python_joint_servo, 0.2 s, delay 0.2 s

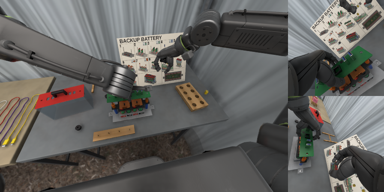R joints 129 61 -117 121 102 -51 13, 464 -164 226, 0 1 -100, 71 71 1, 21, tips 13 23 104, 20 56 105, 5 57 105, -8 34 55, -18 33 50. L joints 129 14 -118 128 73 -68 117, 411 -1 154, 1 1 -100, -100 0 -1, 45, tips 12 -11 104, 20 -69 106, 5 -68 105, -8 -35 48, -18 -35 43. Torso joints 625. Base. Camera 126 -15 507, 59 -11 -80, -19 -98 0
right.servo_j([2.251, 1.060, -2.037, 2.105, 1.780, -0.894, 0.226])
right.gripper.move(0.021)
right.move_thumb(0.013, 0.023, 0.104)
right.move_index(0.020, 0.056, 0.105)
right.move_middle(0.005, 0.057, 0.105)
right.move_ring(-0.008, 0.034, 0.055)
right.move_little(-0.018, 0.033, 0.050)
left.servo_j([2.247, 0.245, -2.065, 2.240, 1.271, -1.184, 2.049])
left.gripper.move(0.045)
left.move_thumb(0.012, -0.011, 0.104)
left.move_index(0.020, -0.069, 0.106)
left.move_middle(0.005, -0.068, 0.105)
left.move_ring(-0.008, -0.035, 0.048)
left.move_little(-0.018, -0.035, 0.043)
torso.move(0.625)
base.move(0.000, 0.000, 0.000)

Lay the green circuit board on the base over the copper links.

right.servo_j([2.251, 1.061, -2.037, 2.106, 1.780, -0.894, 0.226])
right.move_middle(0.005, 0.056, 0.105)
right.move_little(-0.018, 0.033, 0.049)
left.servo_j([2.236, 0.290, -2.068, 2.259, 1.230, -1.151, 2.060])
left.gripper.move(0.030)
left.move_thumb(0.013, -0.026, 0.102)
left.move_index(0.019, -0.061, 0.105)
left.move_middle(0.005, -0.060, 0.103)
